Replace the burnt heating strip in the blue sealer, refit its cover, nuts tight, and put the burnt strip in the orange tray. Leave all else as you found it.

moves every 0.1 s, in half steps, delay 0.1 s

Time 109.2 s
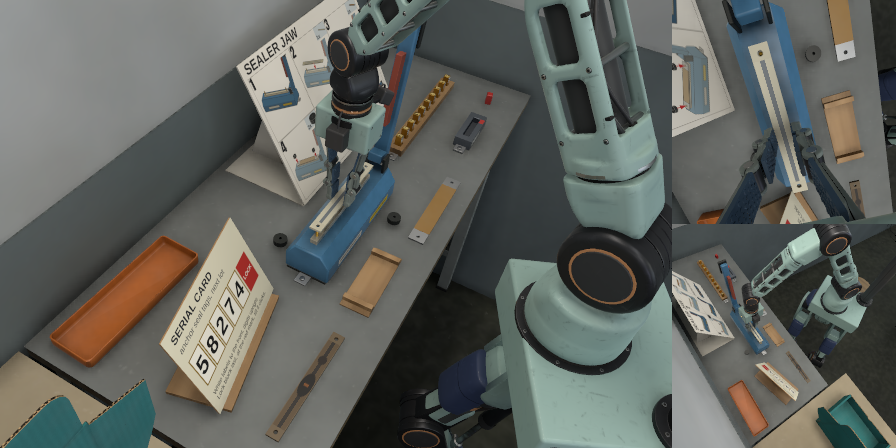C546 R517682440500600500587500451021e553547393

R500510500
R500510500
R500510500
R500510500
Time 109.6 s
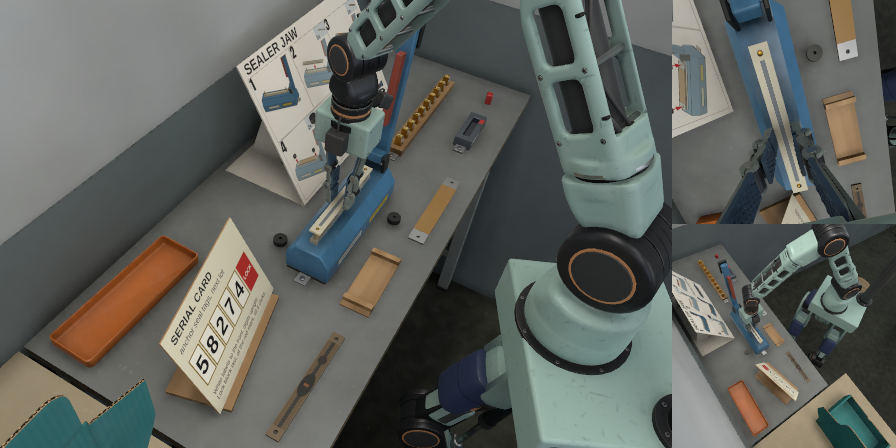C546 R517685440500600500587500451021e552548394

R500508500
R500508500
R500510500
R500510500
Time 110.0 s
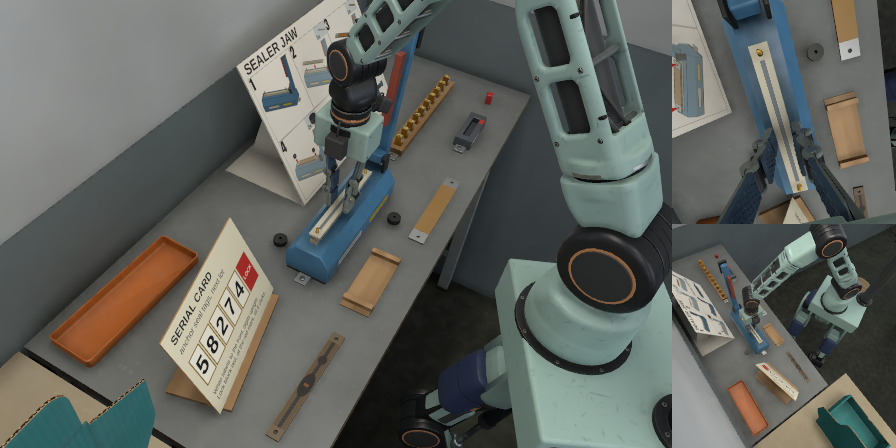C546 R517687440500600500587500451021e552549395

R500510500
hold
hold
R500500500
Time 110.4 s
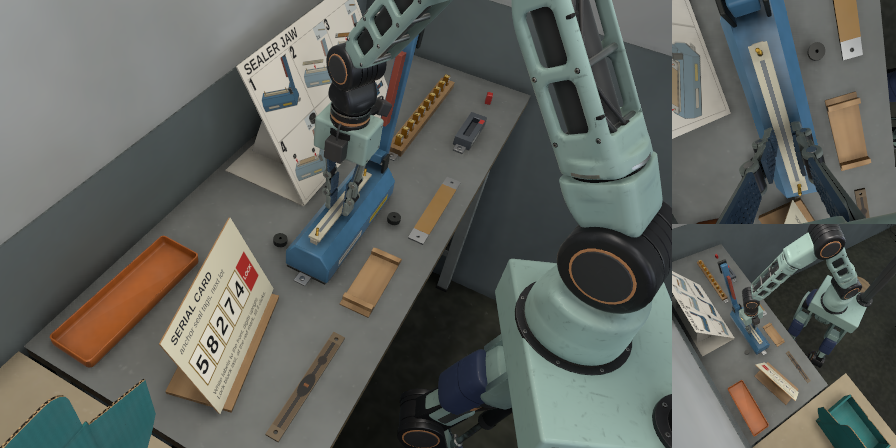C546 R517688440500600500587500451021e551550396

hold
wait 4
R500500500500500500510
R500500500500500500505
hold
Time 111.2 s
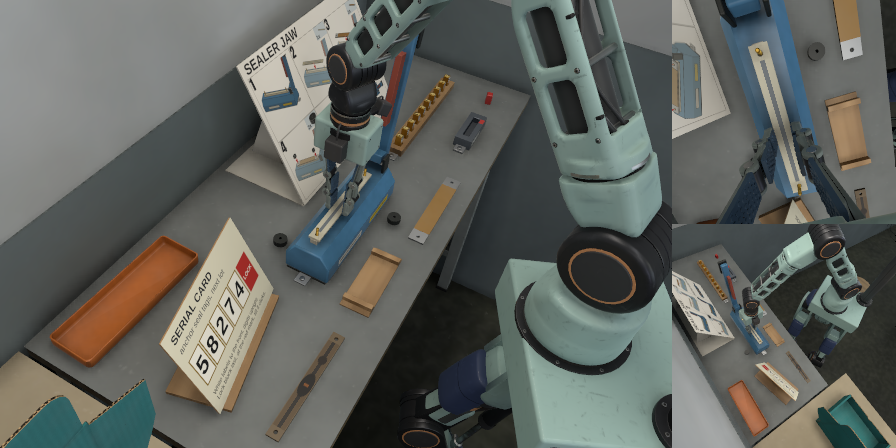C546 R517688440500600500587500451021e551550396

R500498500
R500498500500500500508
hold
hold
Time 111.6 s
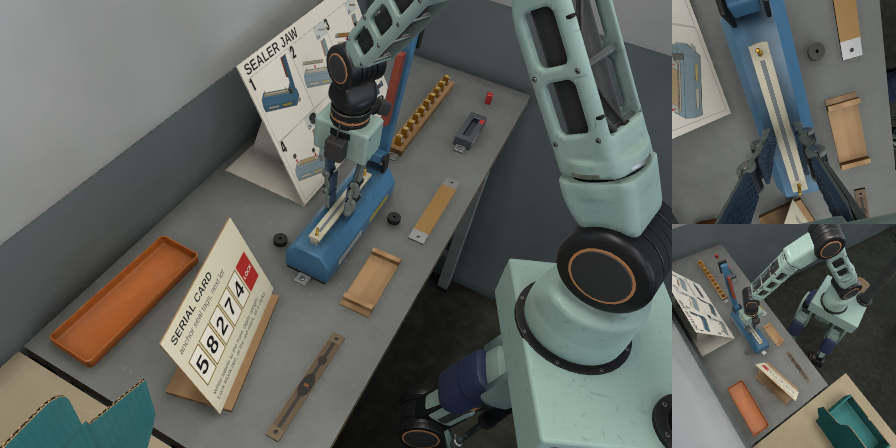C546 R517688440500600500587500451029e551550396

hold
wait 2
R500482500
R504462500501500498500
R526454508
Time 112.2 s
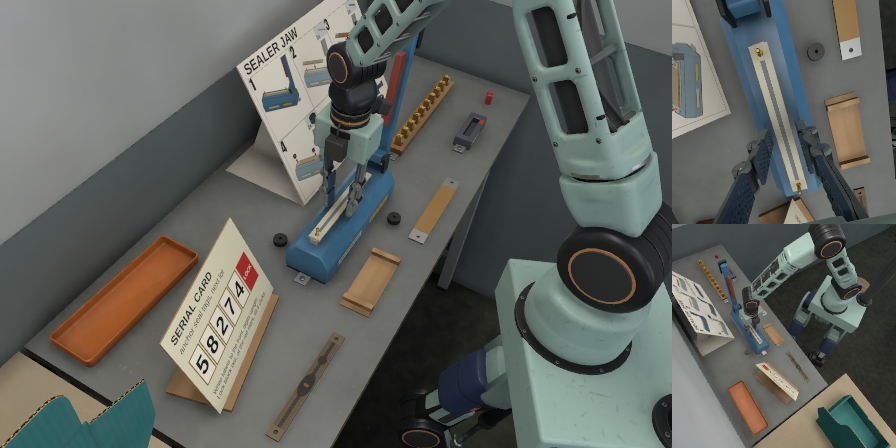C546 R517686440500600500587500451034e552549395

R548460516498500499503
R573482529
R589504533500500500505
R593514535
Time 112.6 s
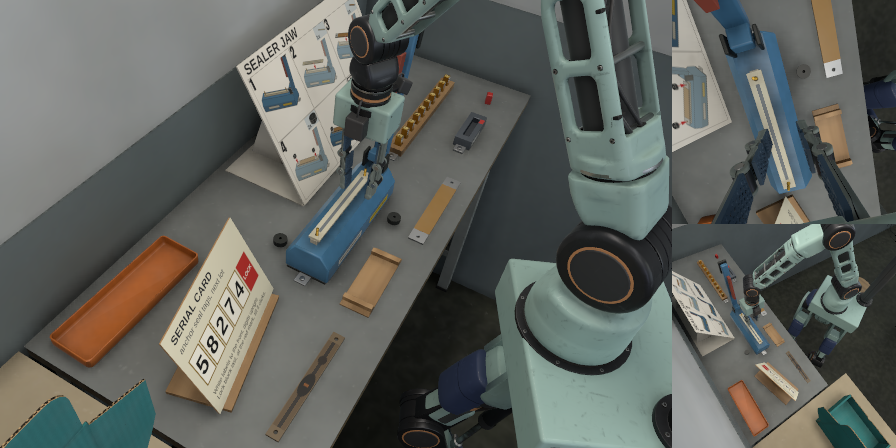C546 R527679444500600500587500451037e559545393

R595516536
R596516535
R596516535498500499504
R593522535
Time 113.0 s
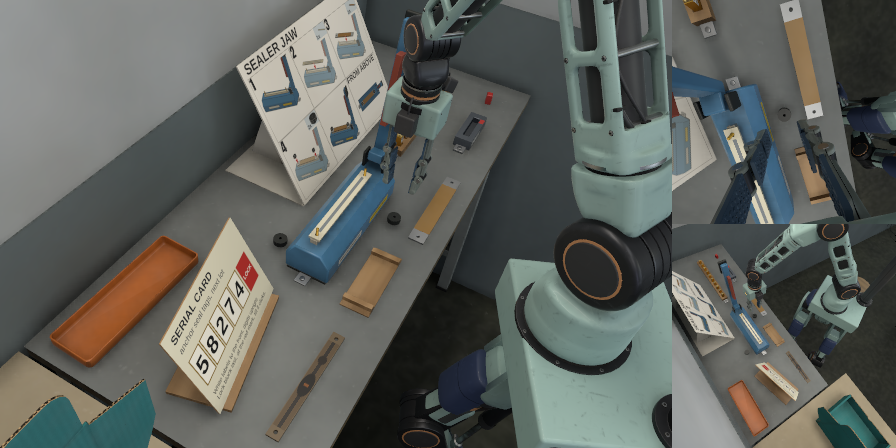C546 R548682453500600500587500451040e566545399

R588534532
R559554522
R532572512
R511564504
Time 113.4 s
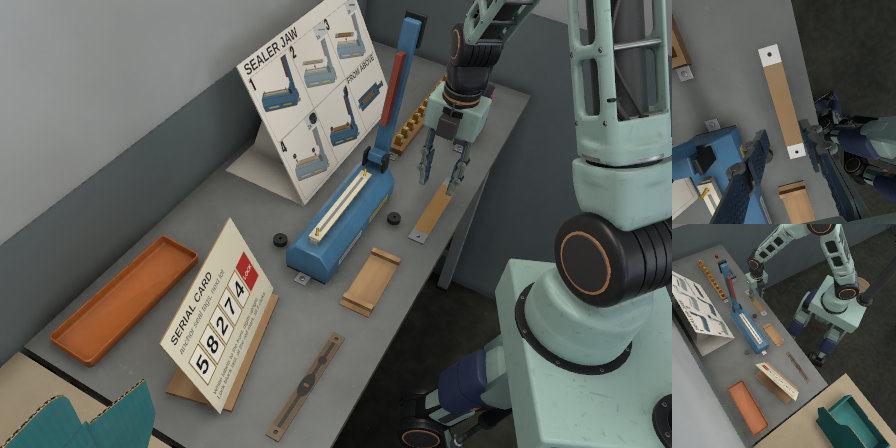C546 R565690460500600499587500451044e572549408

R502544501
R500520500
hold
hold
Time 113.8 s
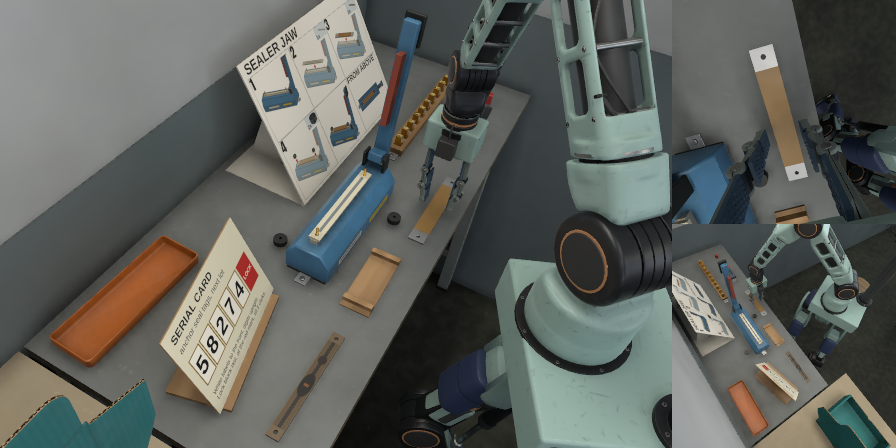C546 R567700460500600499587500451044e571555416

R498514499
R498528499
R500530500
R500524500
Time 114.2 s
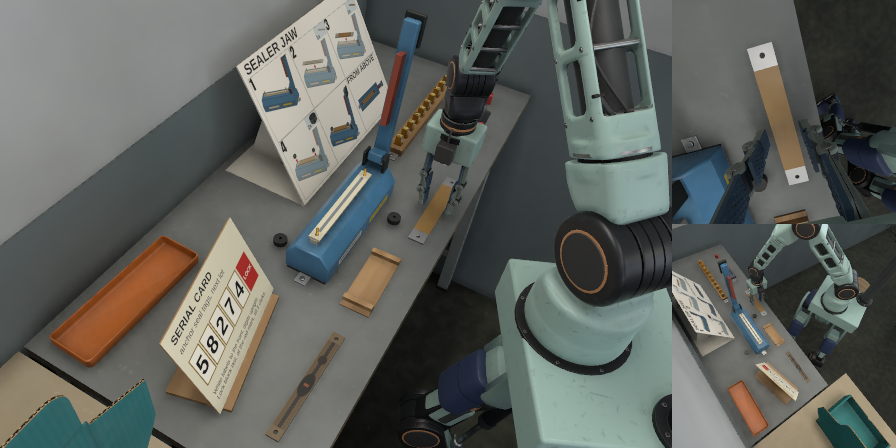C546 R567703460500600499587499451044e570557417

R500514500
hold
R500500500
R500500500502500501480
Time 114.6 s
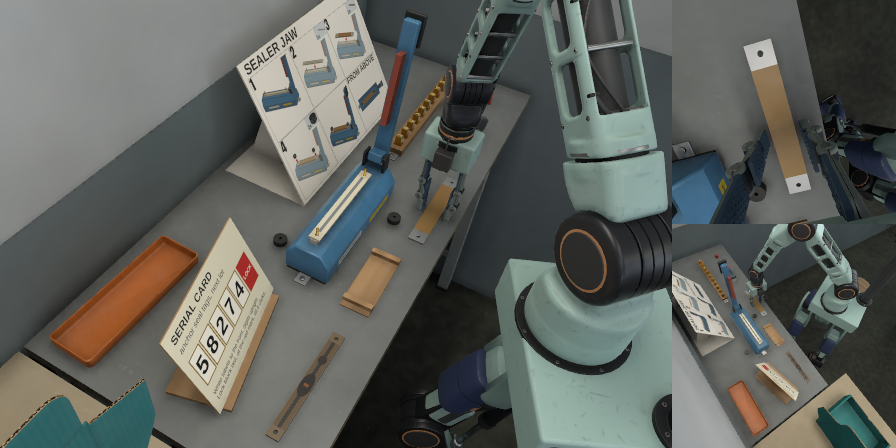C546 R567707460500600500587500451044e570559420

hold
R500500500
hold
hold
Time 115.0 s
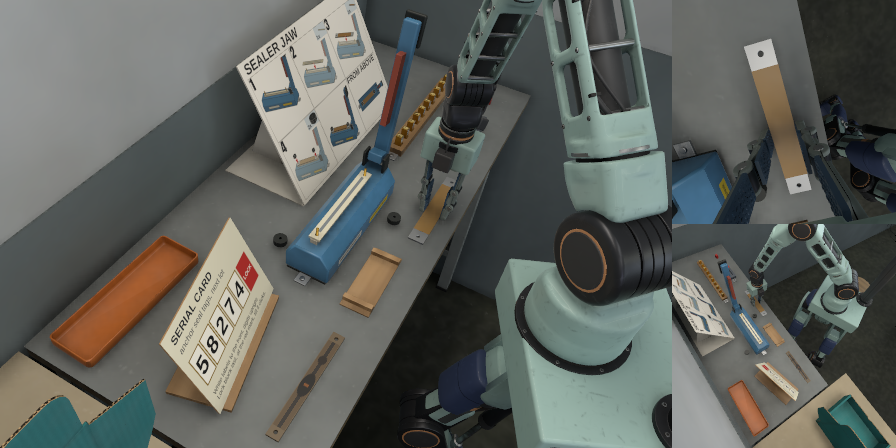C546 R567707460500600500587500451031e570559420

hold
hold
R500500500498500499490
hold
R500500500500500500500
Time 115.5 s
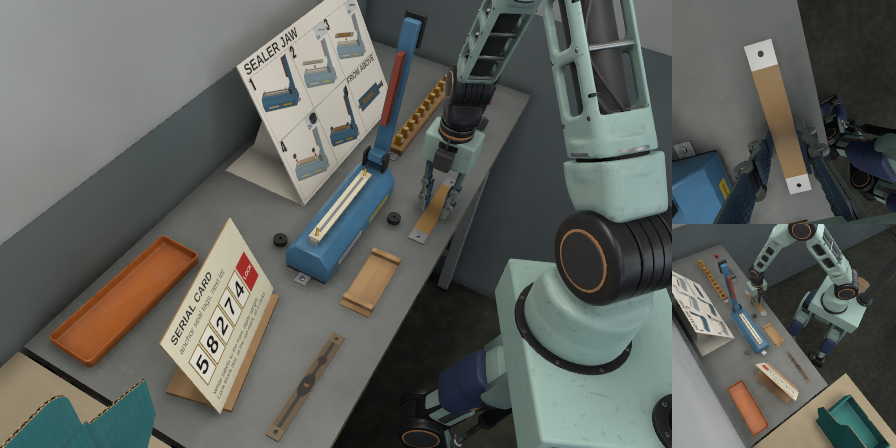C546 R567707460500600500587500451031e570559420

hold
R500500500
hold
hold
R500482500
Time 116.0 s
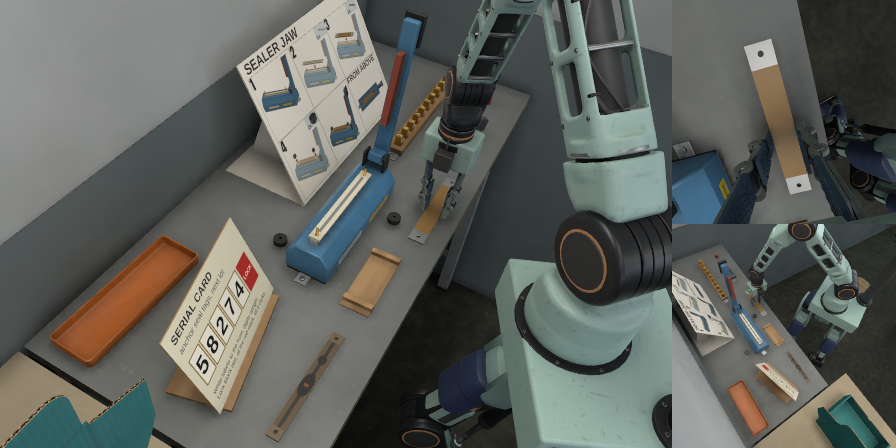C546 R567707460500600500587500451031e570559420

R500460500e510474475
R500434500e512460459
R498416499e510452443
R491408492e506450434
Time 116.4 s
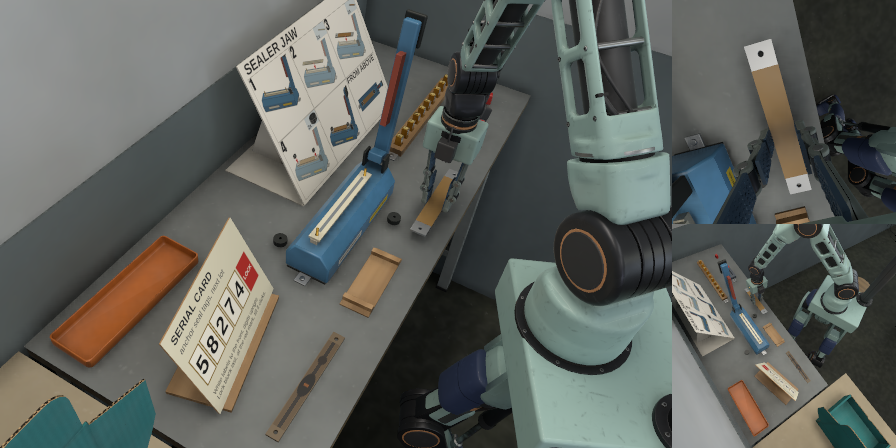C546 R567698460500600500587500451031e572553414

R480416484e503458435
R455440467
R432474449
R415490446
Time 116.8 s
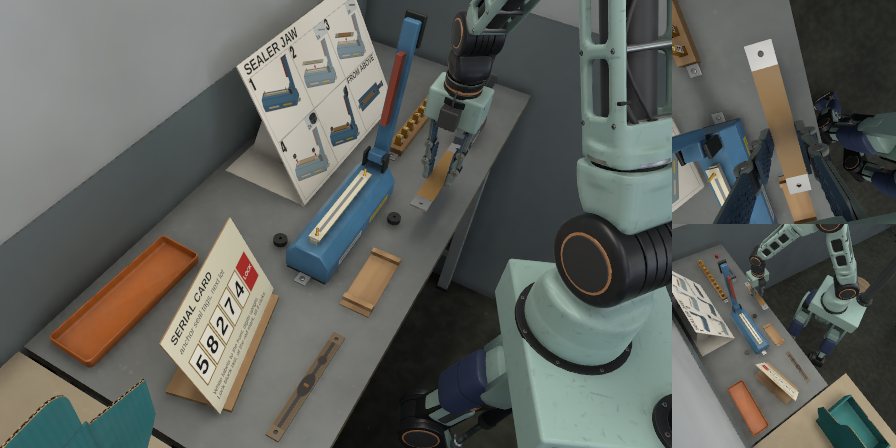C546 R562681456500600500587500451031e573544400

R413492454
R412486465
R407480476
R403478483
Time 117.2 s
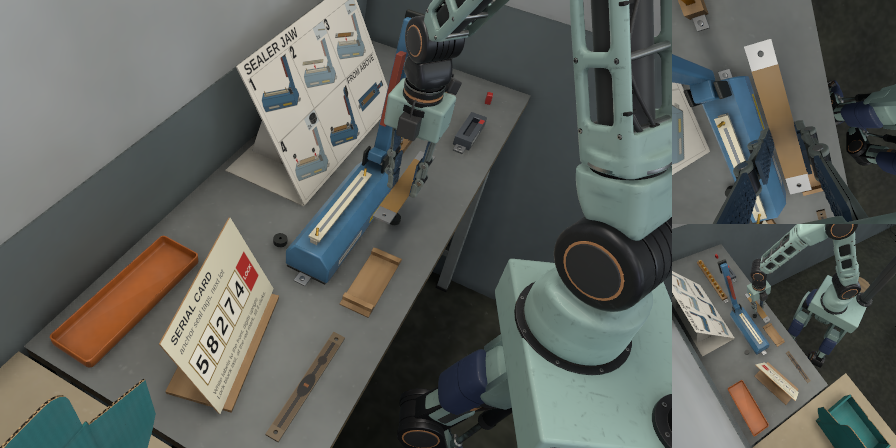C546 R543678445501600500587500451031e566542392

R406482487
R415500488
R430520489
R457530494
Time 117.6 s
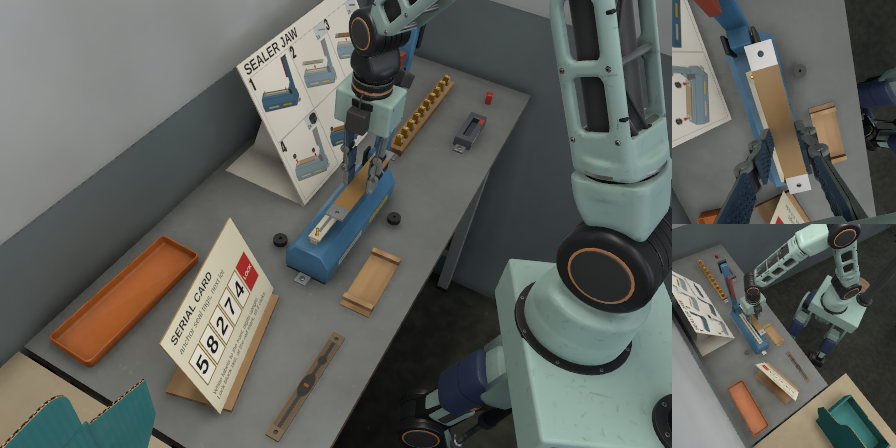C546 R523675441501600500587499451031e558544390

R485530498
R498518499
R502506501
hold
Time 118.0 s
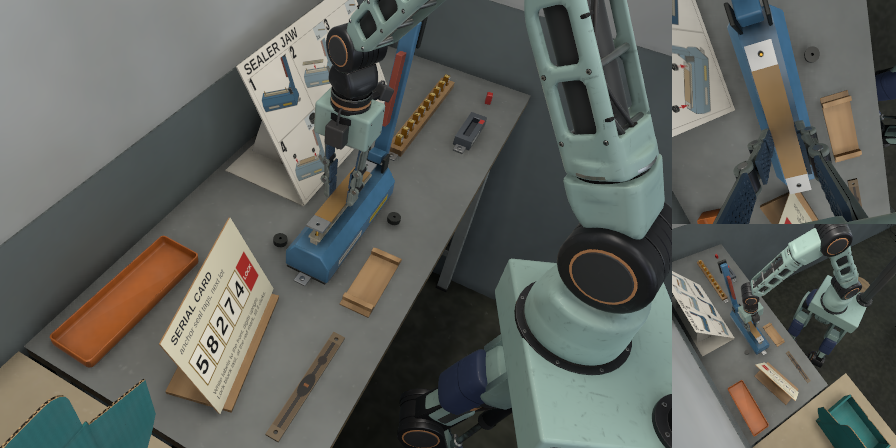C546 R517681440500600500587499451031e553547393

hold
R500500500
R500502500
R500504500
R500506500
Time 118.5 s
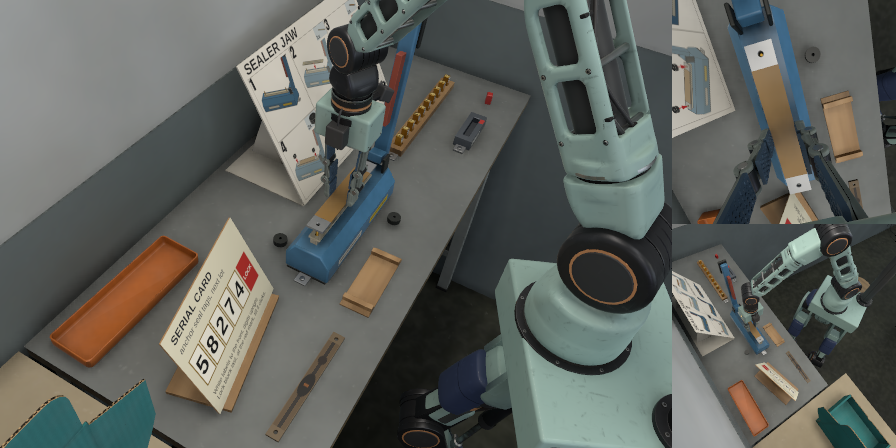C546 R517681441500600500587500451031e553547393

R500508500
R500510500
R500510500
R500510500
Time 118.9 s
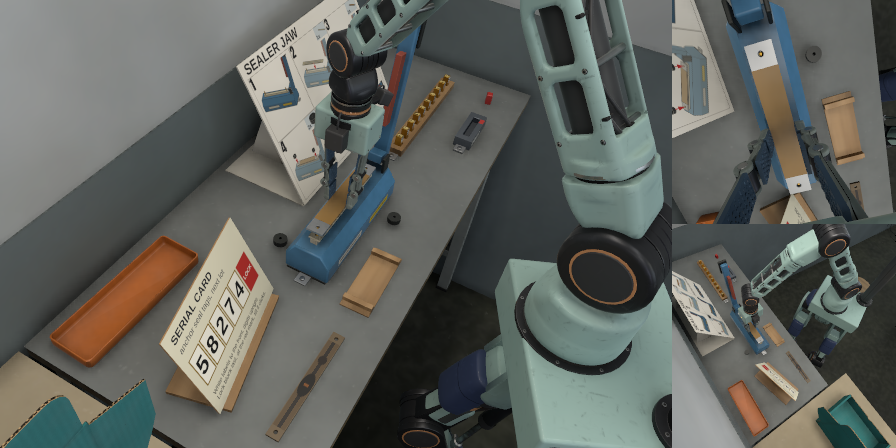C546 R517683441500600500587500451031e552548393

R500510500
R500510500
R500510500
R500508500
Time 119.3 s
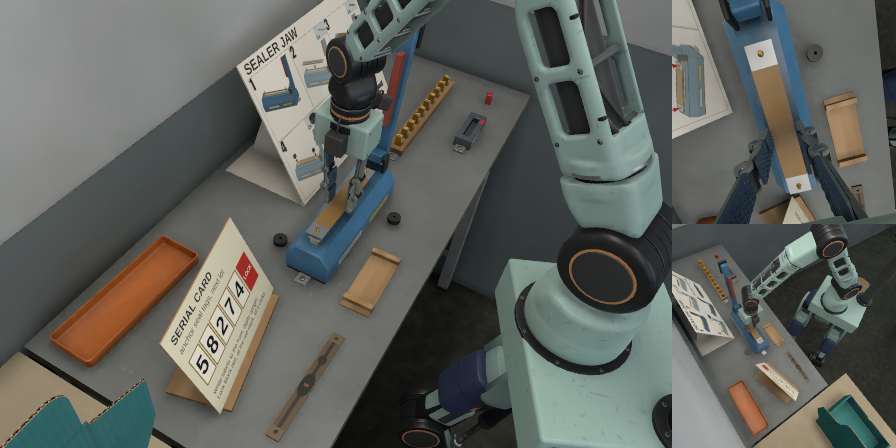C546 R517686441500600500587500451031e551549395

R500508500
hold
hold
R500502500501500498510
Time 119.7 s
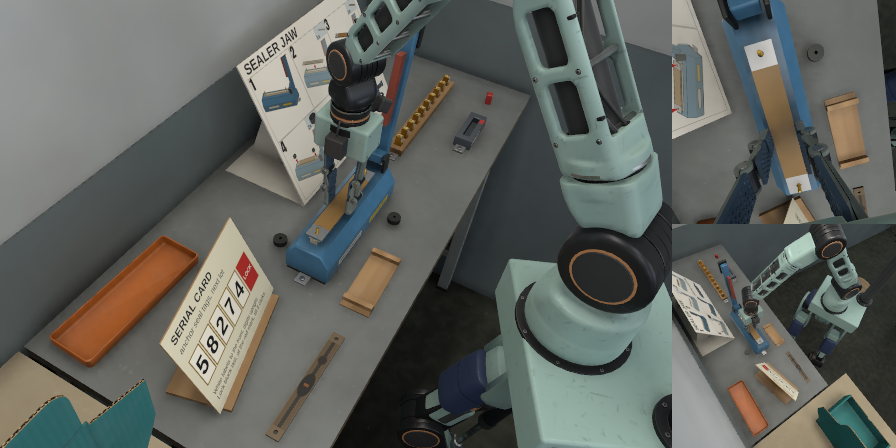C546 R517687441500600500587500451031e551550395

R500500500500500500513
hold
R500498500
hold
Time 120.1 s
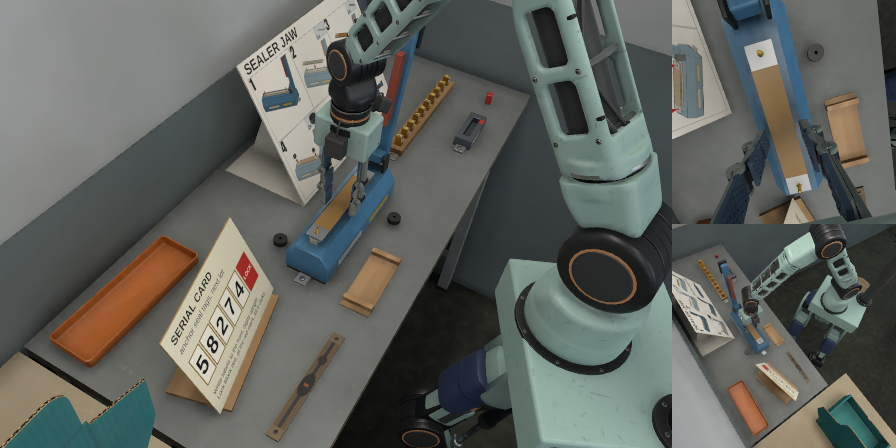C546 R517687441500600500587500451044e551550395

hold
hold
R500480500e513490494
R500460500501498498500e522482485
R496454500501488498500e520482482
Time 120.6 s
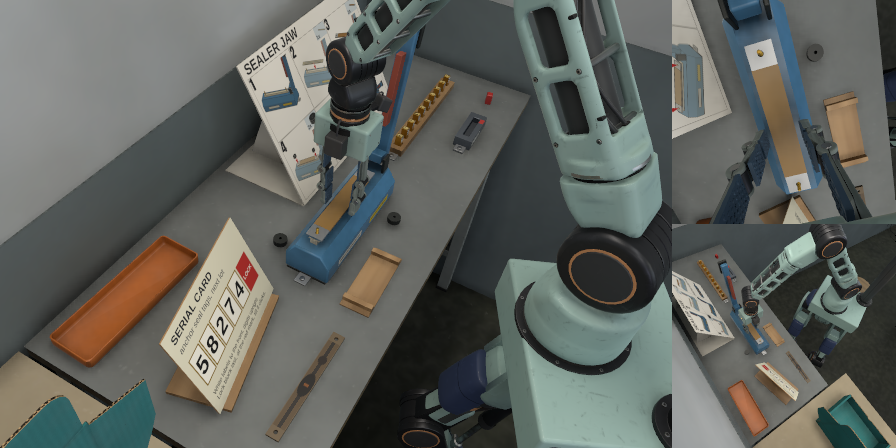C546 R517685441500600500587500451044e552549394

R488464497500478500500
R481480496500470500500
R482494494500468500500
R478500494500464500500
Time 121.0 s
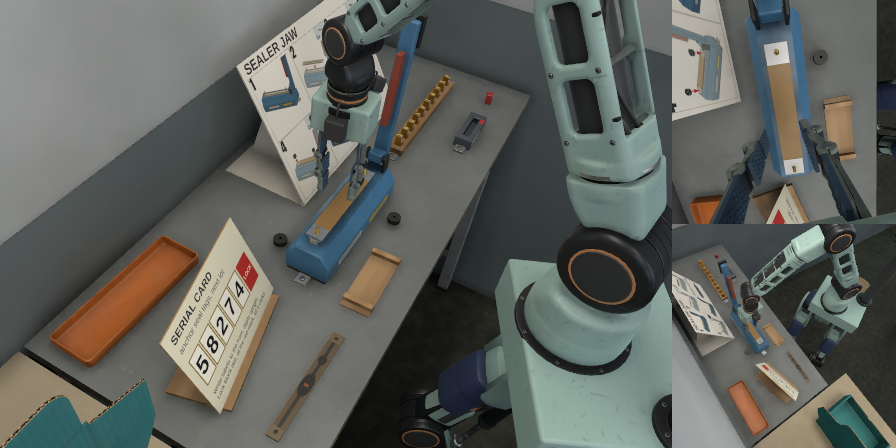C546 R515677440500600501594500465044e555546392

R477500496498464499497
R478500494498466499500
R480502495500464500500
R480500495500464500500
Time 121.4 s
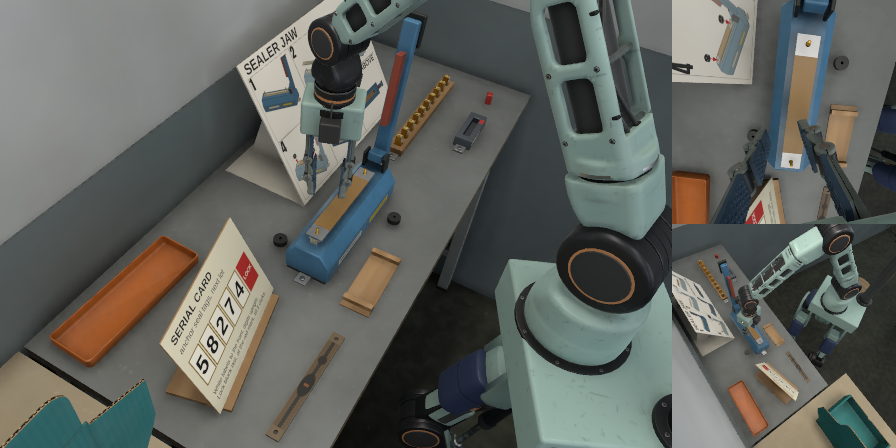C546 R510677439501600500600499491041e554547393

R480500495500464500500
R480500495500464500500
R480500495500466500500
R480500495499466502500
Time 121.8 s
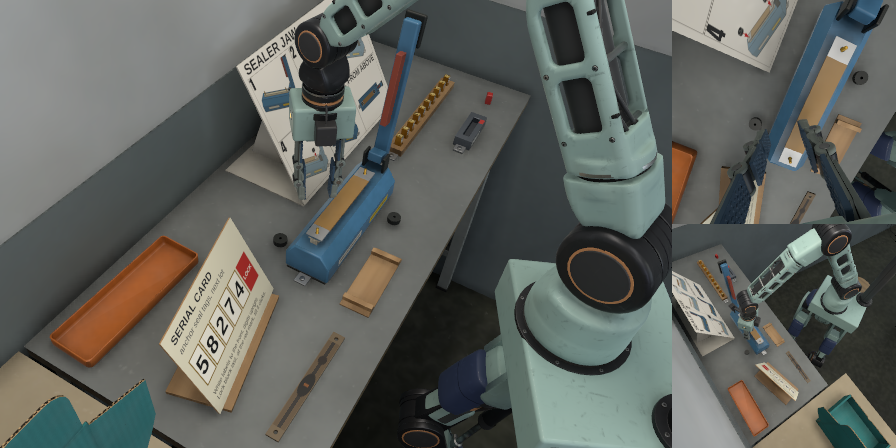C546 R506677438501600501598499519041e554548394

R480500495499466502500
R480500495500464500500
R480502495500464500500
R478500494500464500500
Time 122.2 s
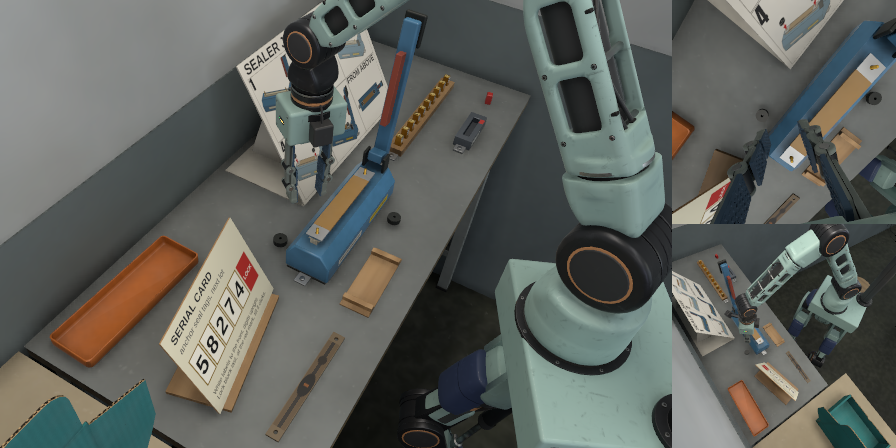C546 R501677436500600500590500545041e553549395

R480500495500466500497
R478500494500466500497
R480500495500464500500
R480500495500464500500
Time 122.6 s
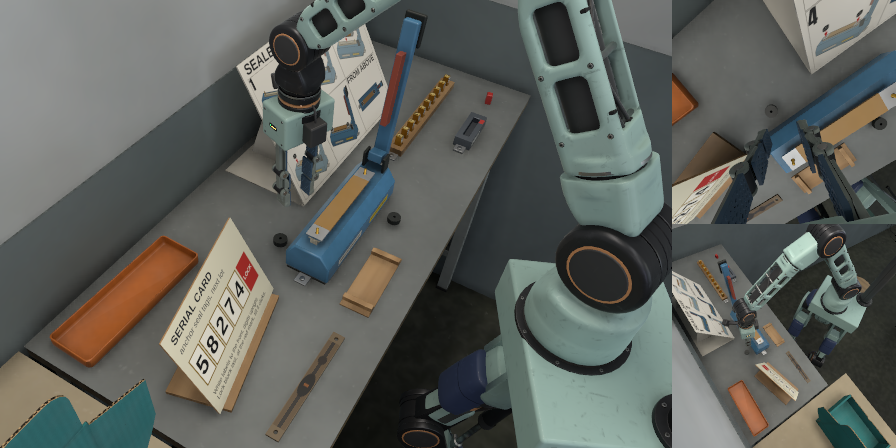C546 R497677435500600500574500567038e552550397

R480506495500466500500
R480528495500468500500
R486556496500474500500
R492578498500486500500e474538533
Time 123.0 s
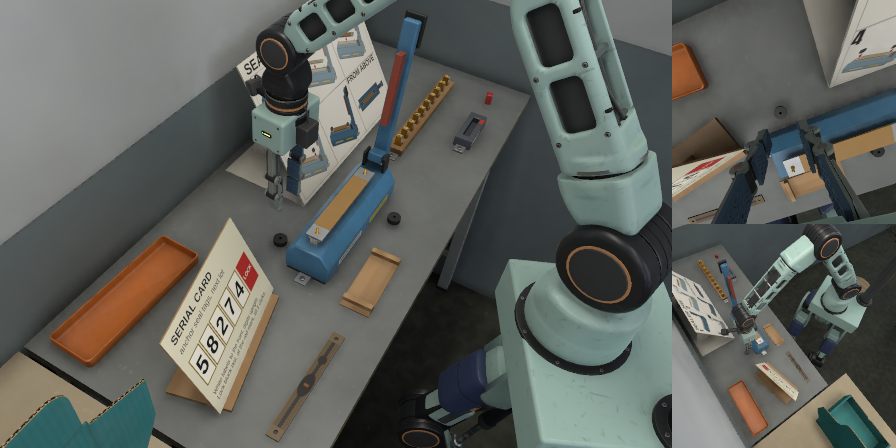C546 R492679434500600500554500584038e550553399

R497584498500496500500
R500568500
R500544500
R500518500
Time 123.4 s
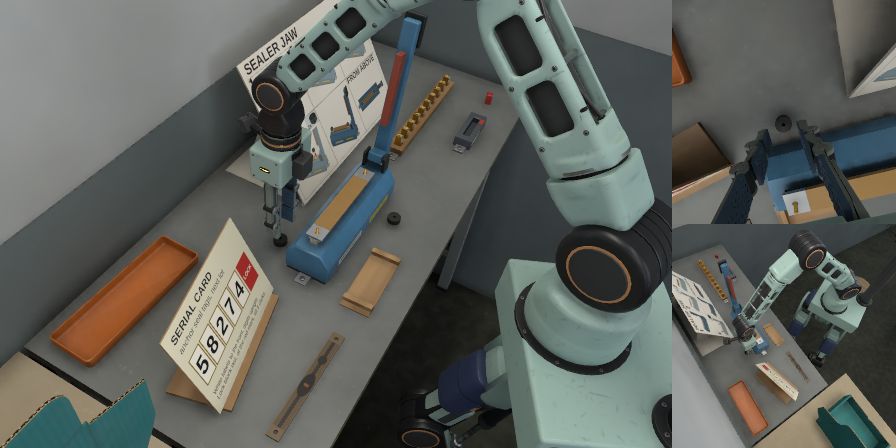C546 R491696434501600500549500587038e543561405

R500506500
hold
hold
R501514498
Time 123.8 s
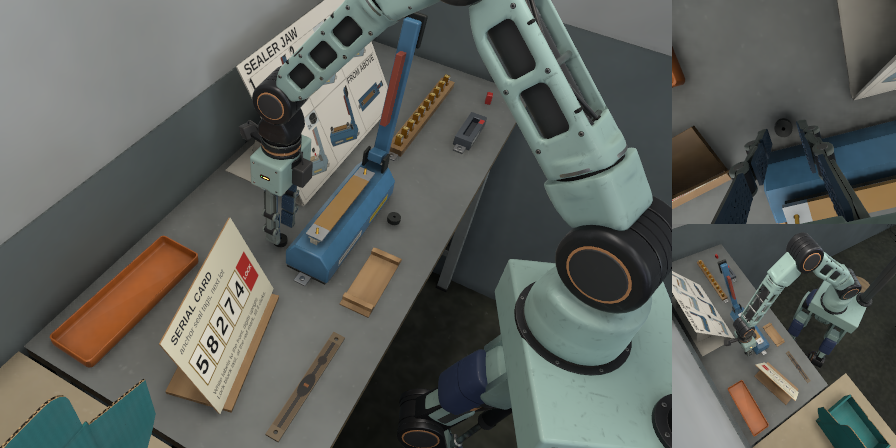C546 R491699434500600500549500587038e542562406

R501528498
R498532499
R499526502
R500514500
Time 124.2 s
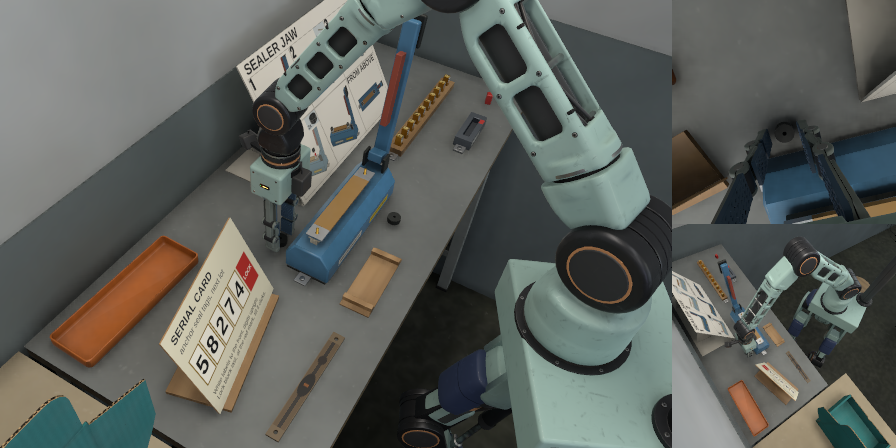C546 R491704433500600500549500587038e540565407

R500504500
hold
R500498500499500502480
R500500500
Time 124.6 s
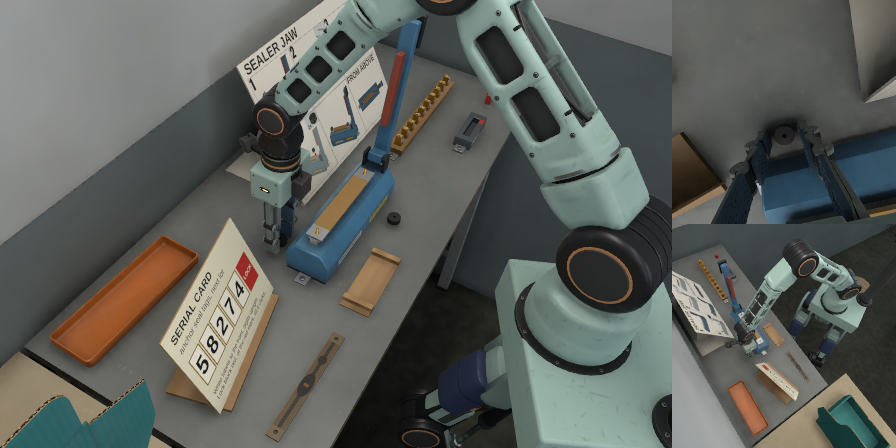C546 R491705433500600500549500587038e539566408

R502500501500500500500
hold
R500500500
hold
